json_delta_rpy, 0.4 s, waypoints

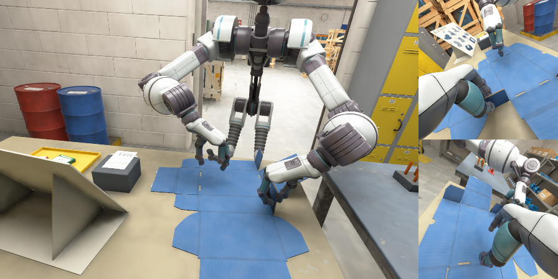R 745 -54 78, 1 5 -100, 16 99 5, 40, tips 22 16 152, 22 99 153, 8 55 92. L 823 166 55, -13 -5 -99, -28 96 -1, 8, tips 22 -42 153, 30 -70 155, 6 -71 155. Base. Camera 1394 99 498, -87 -23 -44, -28 96 6

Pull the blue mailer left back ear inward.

{"right": {"position": {"x": 7.5, "y": -60.5, "z": 15.3}, "rotation": {"roll": 2.6, "pitch": -0.2, "yaw": -0.4}, "grip": 0.31, "thumb": {"thumb_x": 1.3, "thumb_y": 1.9, "thumb_z": -9.8}, "index": {"index_x": 1.6, "index_y": -3.9, "index_z": -13.5}, "middle": {"middle_x": 0.0, "middle_y": 0.4, "middle_z": -0.1}}, "left": {"position": {"x": 13.9, "y": -28.3, "z": 0.6}, "rotation": {"roll": 0.4, "pitch": -0.1, "yaw": -8.7}, "grip": 0.00, "thumb": {"thumb_x": 0.5, "thumb_y": -10.7, "thumb_z": -1.8}, "index": {"index_x": -0.5, "index_y": 8.7, "index_z": -1.8}, "middle": {"middle_x": 0.0, "middle_y": 6.6, "middle_z": -0.9}}, "base": {"forward": 0.1, "left": -0.1, "turn_left": 0.0}}
